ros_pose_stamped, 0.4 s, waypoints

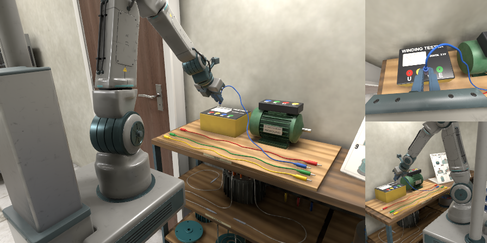R 572 -16 172, 68 -6 -73, -12 -99 -3, 10. Camera -292 -500 406, 74 59 -31, 61 -79 -6
pose: {position: {x: 0.5722, y: -0.0163, z: 0.1719}, orientation: {x: 0.928, y: -0.059, z: 0.368, w: 0.008}}
gripper: {position: 0.0102}

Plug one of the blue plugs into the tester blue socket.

pose: {position: {x: 0.5896, y: -0.0254, z: 0.1543}, orientation: {x: 0.924, y: -0.042, z: 0.379, w: 0.017}}
gripper: {position: 0.0000}
